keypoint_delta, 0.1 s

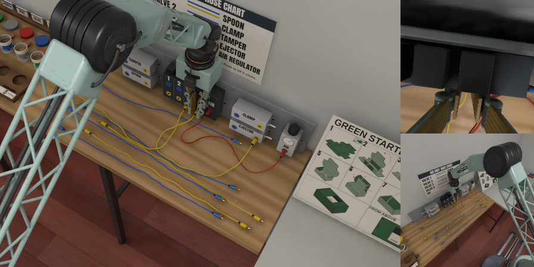R 50 1181 928, 0 100 0, 86 0 -51, 19. Base. Camera 2098, 4 82 57, 100 -5 0

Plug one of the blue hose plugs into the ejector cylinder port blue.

R499496498 B500500500
